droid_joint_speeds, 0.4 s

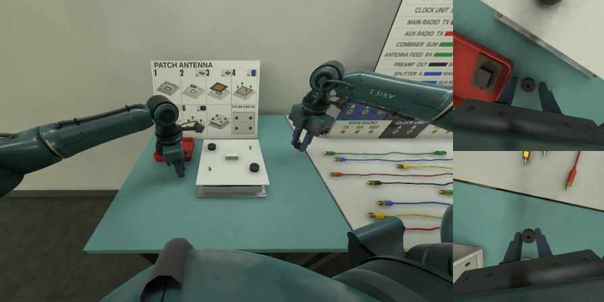R joints 105 72 -99 108 -84 94 -63, 413 -362 877, -1 0 -100, -99 -14 1, 27. L joints 87 18 -89 87 87 -90 -21, 478 31 814, 0 0 -100, -100 0 0, 44. Torso joints 260. Base. Head -16 42. Camera 110 -23 1195, 71 -21 -67, -28 -96 0

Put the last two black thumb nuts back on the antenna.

[0.08, -0.05, 0.08, -0.04, 0.08, 0.14, -0.04, 0.82, 0.00, 0.00, 0.00, 0.00, 0.00, 0.00, 0.02, 0.80, 0.000, 0.000, 0.000, 0.000, 0.00, 0.00]
